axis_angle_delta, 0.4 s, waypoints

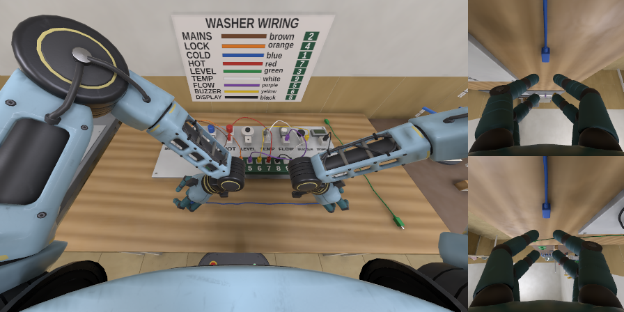R 310 -335 71, -1 -73 -68, 100 -2 0, 20, tips 19 -18 131, 19 18 131, -19 18 131, -19 -18 131. L 317 164 70, 1 73 -68, -100 1 0, 20, tips 19 18 131, 19 -18 131, -19 -18 131, -19 18 131. Base. Camera 125 -2 561, 58 0 -81, -1 -100 0

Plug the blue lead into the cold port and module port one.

right position: 0.2 -0.2 -4.2; rotation: 0.56 -0.33 0.76 0.1; gripper: 2.0; thumb: 0.0 0.0 0.0; index: 0.0 0.0 0.0; middle: 0.0 0.0 0.0; ring: 0.0 0.0 0.0
left position: 0.1 -0.1 -4.2; rotation: 0.06 0.09 -0.99 0.4; gripper: 1.9; thumb: 0.0 0.0 0.0; index: 0.0 0.0 0.0; middle: 0.0 0.1 -0.1; ring: 0.0 0.0 -0.1
base: 0.0 0.0 0.0
